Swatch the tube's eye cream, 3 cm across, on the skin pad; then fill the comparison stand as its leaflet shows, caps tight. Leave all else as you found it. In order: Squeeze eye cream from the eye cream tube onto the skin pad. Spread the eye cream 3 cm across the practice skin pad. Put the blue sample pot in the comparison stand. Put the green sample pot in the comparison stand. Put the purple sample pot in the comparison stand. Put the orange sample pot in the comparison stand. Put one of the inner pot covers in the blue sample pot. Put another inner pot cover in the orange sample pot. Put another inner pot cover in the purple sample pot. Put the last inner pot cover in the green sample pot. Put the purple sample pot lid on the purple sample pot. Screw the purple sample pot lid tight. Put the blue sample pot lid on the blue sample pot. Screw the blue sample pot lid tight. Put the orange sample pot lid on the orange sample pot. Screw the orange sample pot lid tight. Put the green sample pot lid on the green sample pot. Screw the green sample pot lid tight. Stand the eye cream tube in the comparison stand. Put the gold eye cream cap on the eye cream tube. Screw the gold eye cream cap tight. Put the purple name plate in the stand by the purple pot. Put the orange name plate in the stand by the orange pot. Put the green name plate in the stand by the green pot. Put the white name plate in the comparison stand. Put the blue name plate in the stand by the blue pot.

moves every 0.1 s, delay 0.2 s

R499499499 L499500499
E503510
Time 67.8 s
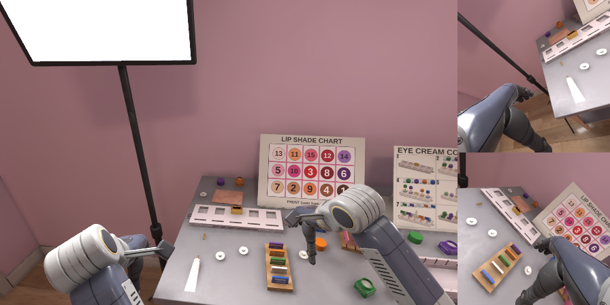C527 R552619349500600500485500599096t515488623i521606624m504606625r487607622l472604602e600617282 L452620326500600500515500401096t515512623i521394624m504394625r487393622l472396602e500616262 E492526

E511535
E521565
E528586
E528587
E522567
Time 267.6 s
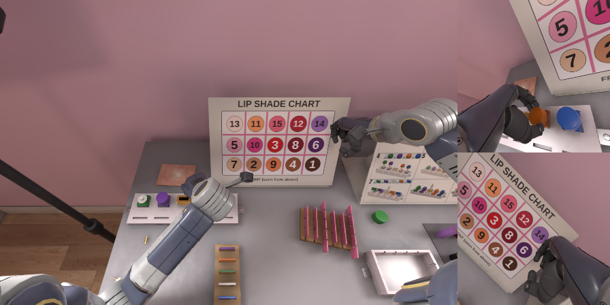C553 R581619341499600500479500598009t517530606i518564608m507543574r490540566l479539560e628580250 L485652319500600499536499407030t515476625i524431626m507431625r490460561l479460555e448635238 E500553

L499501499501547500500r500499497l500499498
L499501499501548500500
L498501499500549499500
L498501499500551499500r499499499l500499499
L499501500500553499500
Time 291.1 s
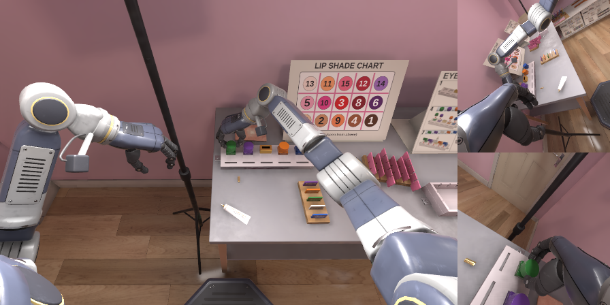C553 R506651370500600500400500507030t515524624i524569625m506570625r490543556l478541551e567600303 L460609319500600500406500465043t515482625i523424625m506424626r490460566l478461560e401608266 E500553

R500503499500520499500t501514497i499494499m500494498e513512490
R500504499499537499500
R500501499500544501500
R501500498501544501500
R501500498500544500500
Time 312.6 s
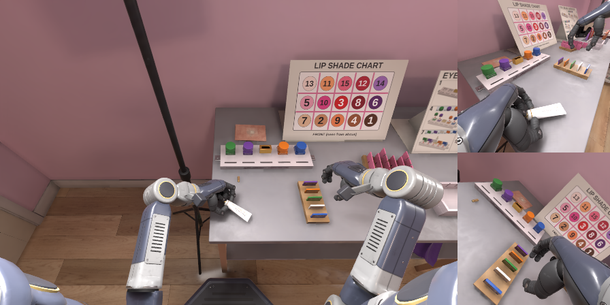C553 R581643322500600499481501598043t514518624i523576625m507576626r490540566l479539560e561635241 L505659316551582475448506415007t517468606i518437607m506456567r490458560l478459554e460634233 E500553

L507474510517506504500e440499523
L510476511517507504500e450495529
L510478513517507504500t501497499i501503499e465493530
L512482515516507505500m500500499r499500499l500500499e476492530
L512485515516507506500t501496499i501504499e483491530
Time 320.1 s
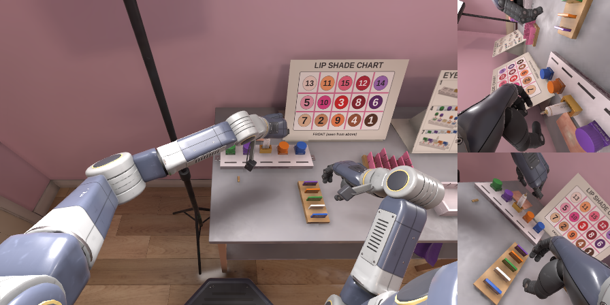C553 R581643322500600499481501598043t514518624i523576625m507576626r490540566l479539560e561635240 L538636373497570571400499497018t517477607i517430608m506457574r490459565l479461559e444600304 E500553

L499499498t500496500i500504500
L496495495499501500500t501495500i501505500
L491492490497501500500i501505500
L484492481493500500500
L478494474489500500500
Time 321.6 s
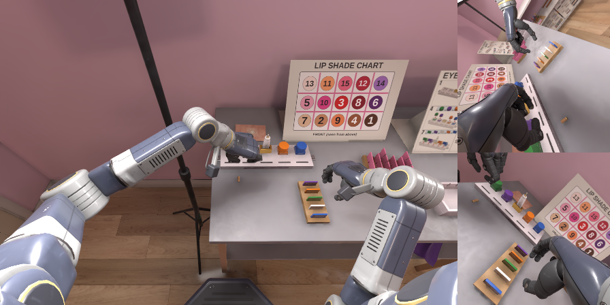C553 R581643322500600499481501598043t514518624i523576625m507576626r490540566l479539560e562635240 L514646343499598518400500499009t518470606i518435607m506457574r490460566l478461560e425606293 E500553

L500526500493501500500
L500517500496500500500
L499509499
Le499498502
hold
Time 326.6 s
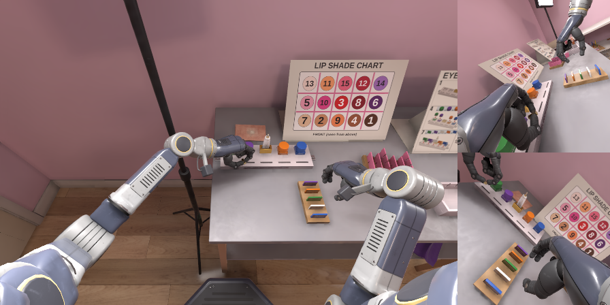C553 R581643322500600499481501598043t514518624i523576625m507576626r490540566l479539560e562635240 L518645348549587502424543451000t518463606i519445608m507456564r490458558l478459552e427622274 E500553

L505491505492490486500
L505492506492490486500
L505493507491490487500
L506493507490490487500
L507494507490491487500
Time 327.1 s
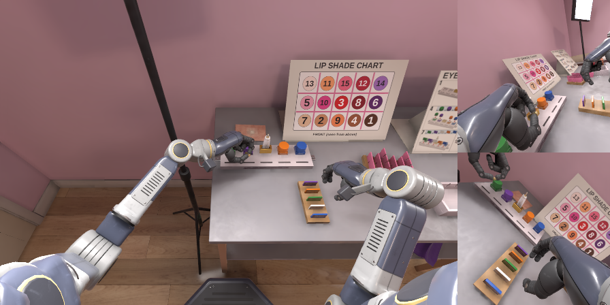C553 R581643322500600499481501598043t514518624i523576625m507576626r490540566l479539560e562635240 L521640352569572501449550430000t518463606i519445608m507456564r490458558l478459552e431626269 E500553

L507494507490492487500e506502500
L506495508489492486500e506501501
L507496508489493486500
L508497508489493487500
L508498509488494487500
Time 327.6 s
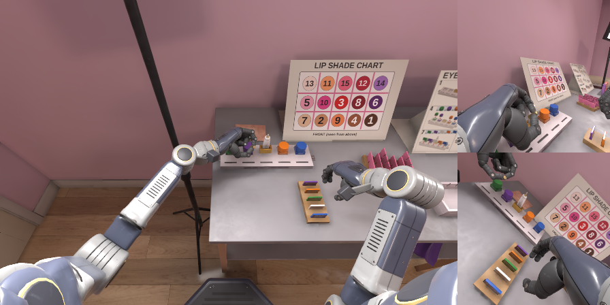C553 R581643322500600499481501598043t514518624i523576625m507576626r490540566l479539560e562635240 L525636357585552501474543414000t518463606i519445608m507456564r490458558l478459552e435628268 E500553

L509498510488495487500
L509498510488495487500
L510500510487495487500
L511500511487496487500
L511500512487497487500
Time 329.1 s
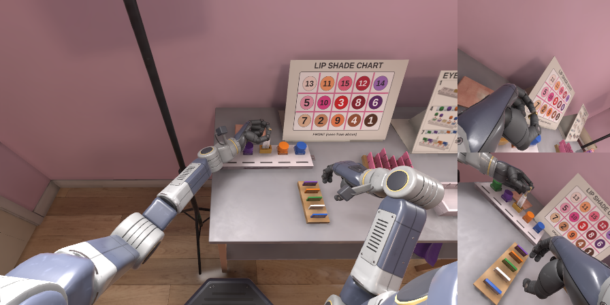C553 R581643322500600499481501598043t514518624i523576625m507576626r490540566l479539560e561635240 L540635372600500500500496400000t518463606i519445608m507456564r490458558l478459552e452624279 E500553

hold
hold
L498500499499501500500
L497501500498502499500
L498501500498501499500
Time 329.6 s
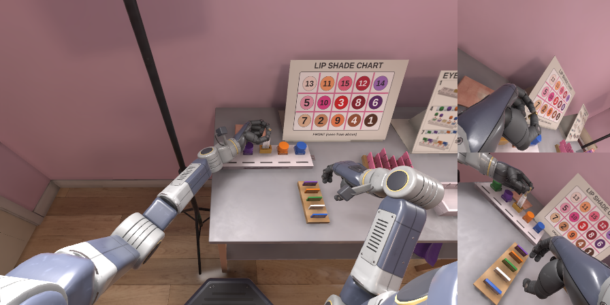C553 R581643322500600499481501598043t514518624i523576625m507576626r490540566l479539560e561635240 L540636372600500500500496400000t518463606i519445608m507456564r490458558l478459552e452624279 E500553

L499501499
hold
L500501499
L500501499
L499501499
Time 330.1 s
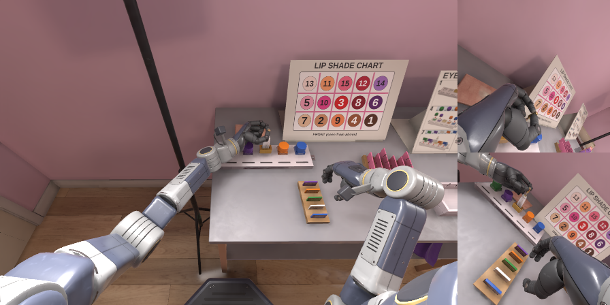C553 R581643322500600499481501598043t514518624i523576625m507576626r490540566l479539560e561635240 L540637373600499499499494400000t518463606i519445608m507456564r490458558l478459552e452624280 E500553

hold
hold
hold
L500500499
L500502499
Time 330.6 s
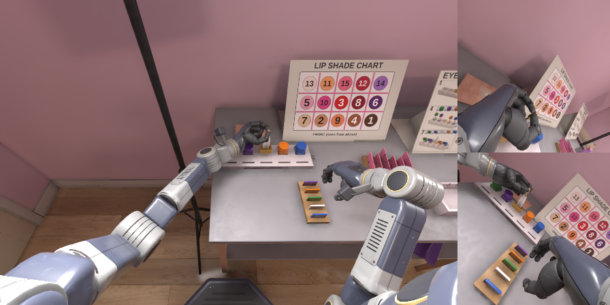C553 R581643322500600499481501598043t514518624i523576625m507576626r490540566l479539560e561635240 L540637373600499499499494400000t518463606i519445608m507456564r490458558l478459552e453624280 E500553

L499502498
L499502498t501498500
Lt500499500i500501499
Lt500501500i500499500
Lt500502500i500497500
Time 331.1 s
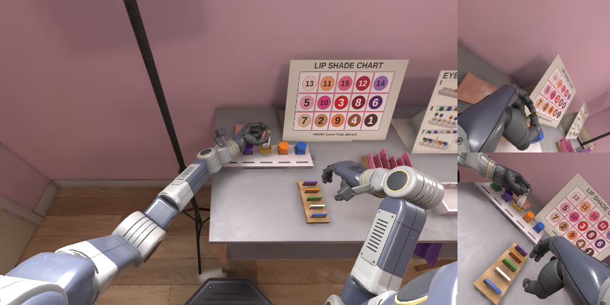C553 R581643322500600499481501598043t514518624i523576625m507576626r490540566l479539560e561635240 L540639372600499499499494400000t518464606i519445608m507456564r490458558l478459552e453624279 E500553

Lt500504501i500496500
Lt500505501i500495500
Lt500506501i499493500m500501504r500500502l500502502
Lt500504500m500501507l501502503
Lt500502499m500501507r500501506l500501505
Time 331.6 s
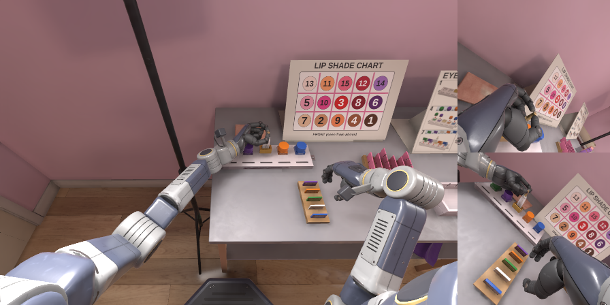C553 R581643322500600499481501598043t514518624i523576625m507576626r490540566l479539560e561635240 L540639372600499499499494400005t518468607i519440608m507456564r490458558l478459552e453624279 E500553

Lm500500506
Lt500499500i500501500r500501505l500500503
L499498499500500503500t500499500r500500502
L499497499501500506500r500500502l501500502
L499496499501501509500m500500501
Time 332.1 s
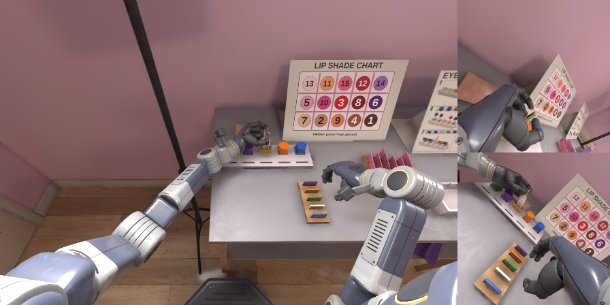C553 R581643322500600499481501598043t514518624i523576625m507576626r490540566l479539560e561635240 L540639372600499499499494400009t518470607i518436608m507457573r490460565l478461558e452624280 E500553

L500496499501501512500e480492512
L500495500502500516500
L499495499502501517500
L499495499501501515500e475474526
L499497499501500512500e481472525
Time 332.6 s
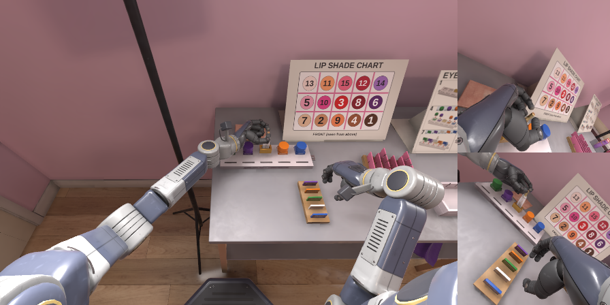C553 R581643322500600499481501598043t514518624i523576625m507576626r490540566l479539560e562635240 L540638372597522498499496400008t518470606i518437608m507457574r490460566l479461560e441617287 E500553

L500497498501500511500e484469525
L500497498501501511500
L500497498500501511500
L500497498500500512500
L500496499501500513500
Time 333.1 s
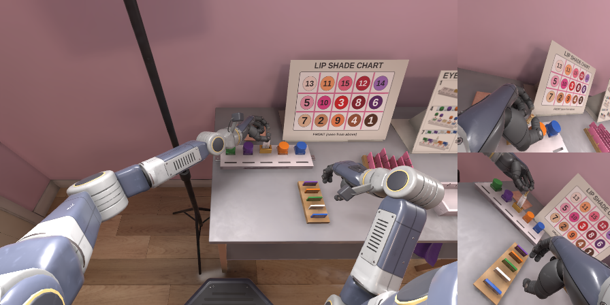C553 R581643322500600499481501598043t514518624i523576625m507576626r490540566l479539560e561635240 L539637372590544498498498400008t518470606i518437608m507457574r490460566l479461560e434605297 E500553

L500496499502501516500
L501496499502502518500
L501496499501501519500
L501496499501501519500
L500496499502501518500
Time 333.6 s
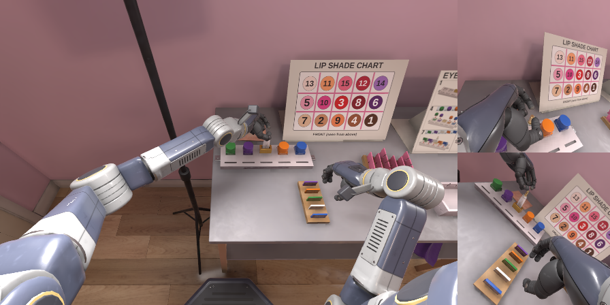C553 R581643322500600499481501598043t514518624i523576625m507576626r490540566l479539560e561635240 L539637372573568498497500400008t518470606i518437608m507457574r490460566l479461560e438601301 E500553

L500497499501502518500e514477515
L501498499501502519500
L501498499501502519500
L501498498501502519500
L501497499501502519500
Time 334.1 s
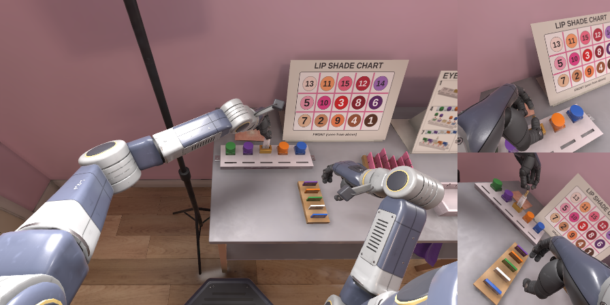C553 R581643322500600499481501598043t514518624i523576625m507576626r490540566l479539560e561635240 L538636372544590498494500400008t518470606i518437608m507457574r490460566l479461560e446590309 E500553

L501498499501502518500
L501499498500501517500e526481505
L500499498500501515500
L499498499501501512500
L499499499500501509500
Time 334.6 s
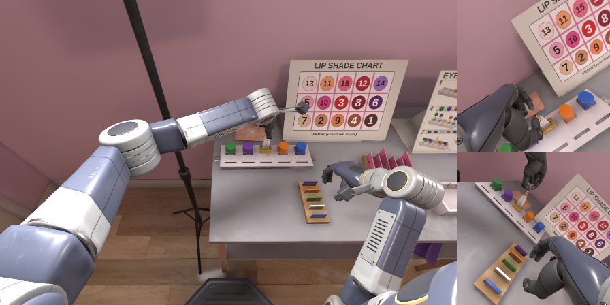C553 R581643322500600499481501598043t514518624i523576625m507576626r490540566l479539560e561635240 L538636372512599497491498400008t518470606i518437608m507457574r490460566l479461560e459580312 E500553

L499499499500501505500
L499499499
hold
hold
L499504498501500500500
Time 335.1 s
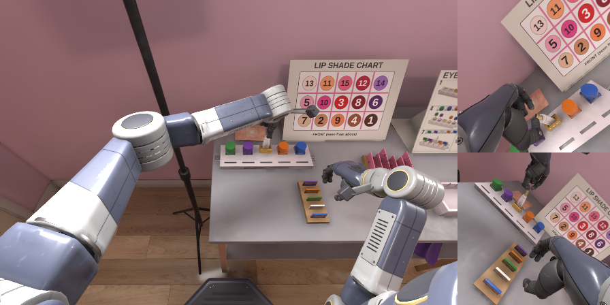C553 R581643322500600499481501598043t514518624i523576625m507576626r490540566l479539560e561635240 L537636372500600497490497401008t518470606i518437608m507457574r490460566l479461560e463579312 E500553

L498509498t500498499i500503499m500500499r500500499l500500499
L498510498t500498500i500502500m500499500r501500500l500501500
L498508499t500498499i500502499r500500499l500500499
L499506499t500499500i500500501r500500501l500500501
L499504499t500498499i500502499r499500500l501500500
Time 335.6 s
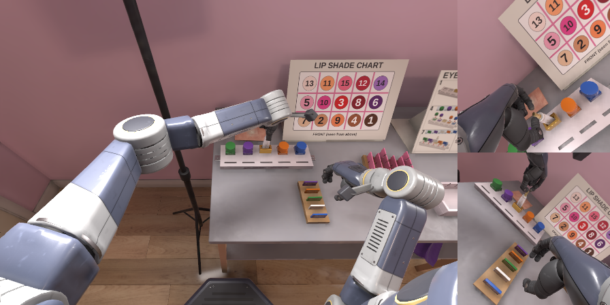C553 R581643322500600499481501598043t514518624i523576625m507576626r490540566l479539560e561635240 L537640372500600498490498401006t518468606i518439608m507457574r490460566l479461559e463581311 E500553

L499502499t500496499i501505498m500500497r500500497l501499498
Lt500500501i499500500m499500500r500501500l501500500
Li500498501r500500501l500500501
Lt500499501i500502501m500500502
Lt500496500
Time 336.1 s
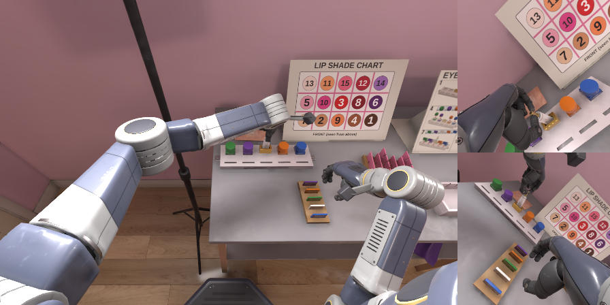C553 R581643322500600499481501598043t514518624i523576625m507576626r490540566l479539560e561635240 L537641372500600498490498401003t518466606i518440607m506456573r490460565l479461559e463581311 E500553

Li501505500
Lt500496500i501505500
Lt500500499i500501499
Lt500497497i500503497m500500498r500500498l500500498
Lt501494496i501506496m500500497r500500497l501500497
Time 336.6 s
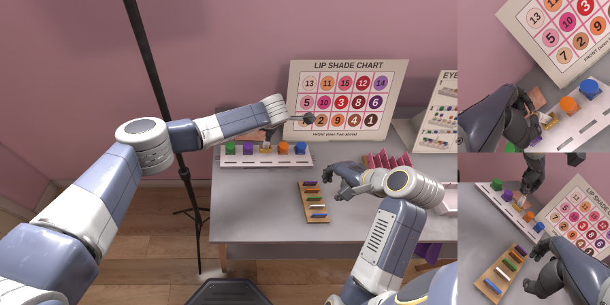C553 R581643322500600499481501598043t514518624i523576625m507576626r490540566l479539560e561635240 L537641372500600498490498401000t518463607i519444608m506456574r490460566l479461560e463581311 E500553

hold
L499499499500502500500t501493497i501507497m500500497r500500497l501499497
L499500499500516500500m500500497r500500497
L500500500500531500500m500500497l500500498e478503501
L499500500500537499500m500500497r500500497l500500498
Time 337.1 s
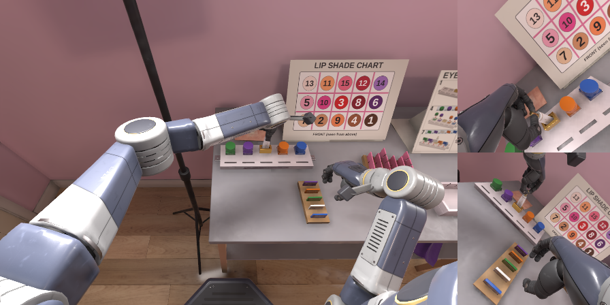C553 R581643322500600499481501598043t514518624i523576625m507576626r490540566l479539560e561635240 L537641372500600498485498401000t518463606i519444607m507456571r490460563l479460556e461582311 E500553

L499500500500538499500
L500500500500537499500m500500497r500499497l500499498e493502500
L500500500500536499500
L500500500500535499500m500500497r500499498l500499498
L500500500500535499500
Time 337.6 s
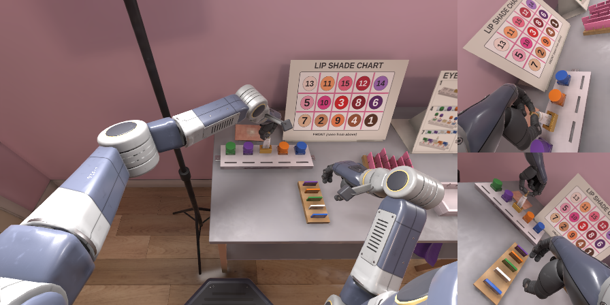C553 R581643322500600499481501598043t514518624i523576625m507576626r490540566l479539560e561635240 L538642373499600498426498433000t518463606i519444607m507456566r490460559l478460553e455584311 E500553

L500499500500526499500
L500499499500513499500m500499499r500499499l500499499
Lt500497498i501503498
L499499499500499500500t500501500i500499500m500500501r500500501l500500501
L498499499500497500500t500502500i500498500m500501501r500501501l500501501
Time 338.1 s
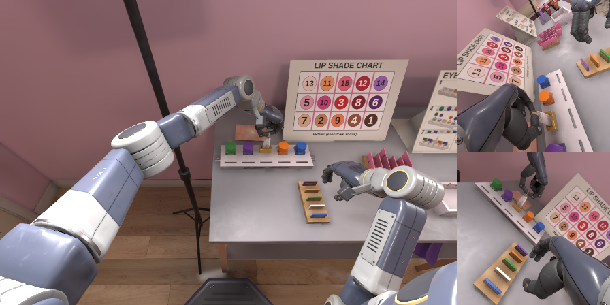C553 R581643322500600499481501598043t514518624i523576625m507576626r490540566l479539560e561635240 L538642373500600498404500472000t519463606i519444607m507455564r490459557l478458551e462584311 E500553

L498499499500497500500i500499500
L498499499500488501500i500499500
L498499498500476501500t500503500i500497500e482498503
L498500498500468500500i499497500e483499502
L498500498500465500500t500502500i499496500m500500502r500500502l501500501e493508498
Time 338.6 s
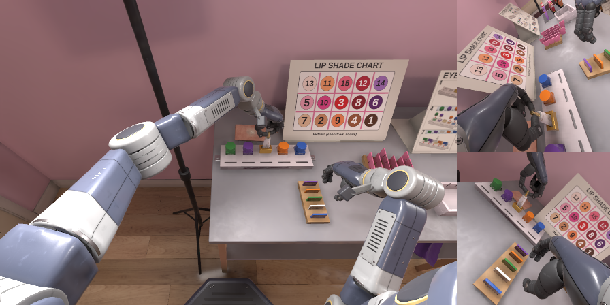C553 R581643322500600499481501598043t514518624i523576625m507576626r490540566l479539560e561635240 L538641373499600498409499458001t519465606i519442608m507456564r490459558l478459552e457584311 E500553

L499499498500464500500t499501500m500500506r500502503
L499498498500463501500r500500506l501503503
L499499498500463501500m500500506r500500504l501503504
L499499498500462501500m500500504r500500503
L499499498501468500500r500500502l500499504
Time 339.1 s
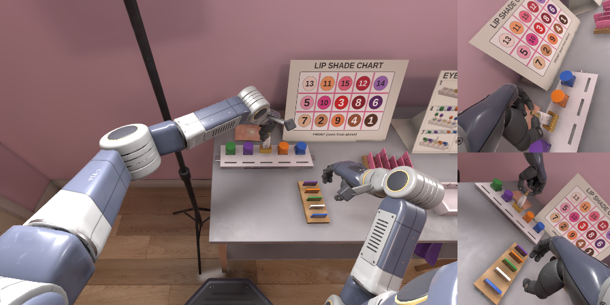C553 R581643322500600499481501598043t514518624i523576625m507576626r490540566l479539560e561635240 L537642372500600498455498411006t518468606i518438608m507456570r490460562l479461554e458585311 E500553

L499499499501483500500t500500501m499500502r500500502l500499503
L499499499
Lr500500501
Lm500500501
Lt500499499i500501499
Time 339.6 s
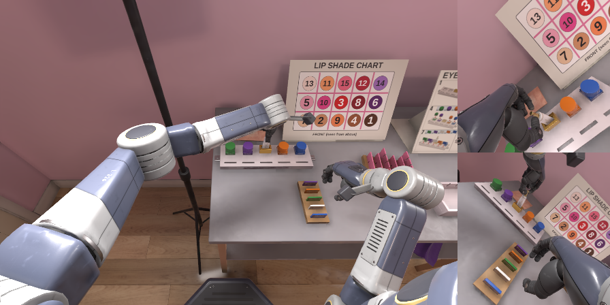C553 R581643322500600499481501598043t514518624i523576625m507576626r490540566l479539560e561635240 L537642372500600499490499400006t518468607i518438608m506457574r490460565l479461559e463584310 E500553

Lt500496498i501503498m500500499r500499499l500500499
L499499498499500500500t500495500i501505501m500499500r500500501l500500501
Li500504501
Li500504501m500500501l500500501
Lt499504500i500505500
